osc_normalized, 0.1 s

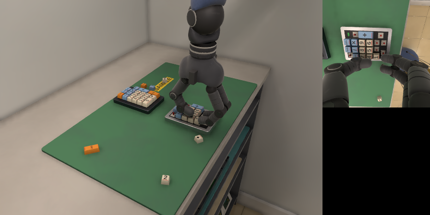R 649 -107 46, 0 0 -100, -89 -46 0, 20, tips 0 -22 159, 15 20 160, -15 20 160. Base. Camera 194 257 458, 73 -41 -55, -49 -87 -1

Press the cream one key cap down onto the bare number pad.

[0.000, 0.000, 0.000, 0.000, 0.000, 0.000, 0.74, 0.000, 0.000, 0.000, 0.000, 0.000, 0.000, 0.000, 0.000, 0.000, 0.000, 0.000, 0.000]
